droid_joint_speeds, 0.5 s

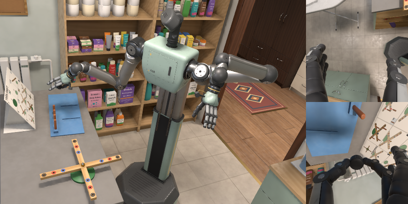R joints -6 15 49 117 -41 -94 15, 351 -649 1062, 14 -57 -81, 91 -25 32, 24, tips 0 -23 144, 23 78 145, 0 19 146, -23 79 145. L joints 39 111 2 144 -84 24 -168, 360 391 1350, 42 3 -91, -59 -75 -29, 126, tips 0 76 145, 23 -74 147, 0 -74 147, -23 -74 147. Torso joints 917. Base. Camera 1455 697 2151, -73 -39 -56, -55 82 14

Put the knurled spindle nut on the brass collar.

[-0.06, -0.21, -0.44, 0.47, -0.44, -0.09, -0.79, 0.93, 0.000, 0.000, 0.000, 0.000, 0.000, 0.000, 0.000, 0.000, 0.000, 0.000, 0.000, 0.000, 0.00, 0.00, 0.00, 0.00, 0.00, 0.00, 0.00, 0.00, 0.000, 0.000, 0.000, 0.000, 0.000, 0.000, 0.000, 0.000, 0.000, 0.000, 0.000, 0.000, -0.001, 0.000, 0.000, 0.000]
